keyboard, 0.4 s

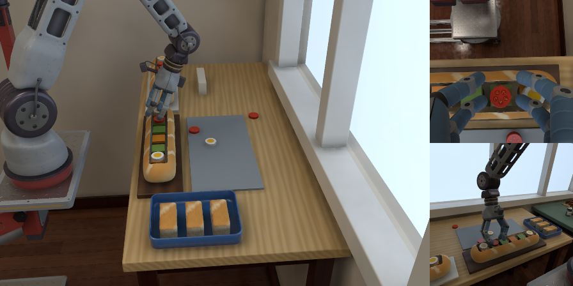R -189 670 1253, -40 92 -3, -9 0 100, 40, tips 18 -28 146, 18 28 146, -18 28 146, -18 -28 146. Base. Camera 779, 0 54 84, 100 0 0

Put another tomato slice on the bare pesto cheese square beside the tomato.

> d55 f6 w18
